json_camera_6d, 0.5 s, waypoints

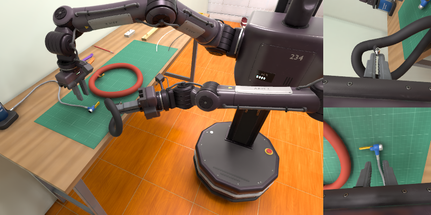R -301 -49 743, 3 70 71, -41 66 -63, 22. L -131 7 607, -98 20 2, 13 54 83, 5. Camera 564, -3 -70 -71
{"right": {"position": [-0.301, -0.049, 0.743], "rotation": [0.911, 0.275, -0.308, -0.412, 0.657, -0.632], "gripper": 0.022}, "left": {"position": [-0.131, 0.007, 0.607], "rotation": [-0.162, -0.816, 0.555, 0.126, 0.541, 0.832], "gripper": 0.005}}

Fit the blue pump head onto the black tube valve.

{"right": {"position": [-0.300, -0.002, 0.789], "rotation": [0.931, 0.239, -0.275, -0.364, 0.669, -0.649], "gripper": 0.022}, "left": {"position": [-0.131, 0.007, 0.607], "rotation": [-0.162, -0.815, 0.556, 0.127, 0.541, 0.831], "gripper": 0.000}}
